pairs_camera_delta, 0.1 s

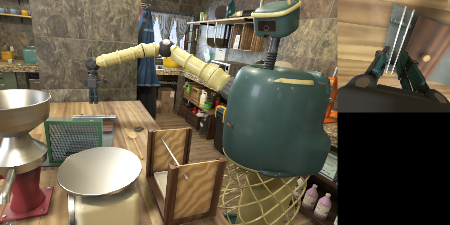R -490 -82 1352, -8 94 34, 17 35 -92, 30. Base. Camera 557, 8 -94 -34

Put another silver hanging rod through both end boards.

position x=+0 y=+8 z=+3 grip=-14 | base forward=+0 left=+0 turn_left=+0.0
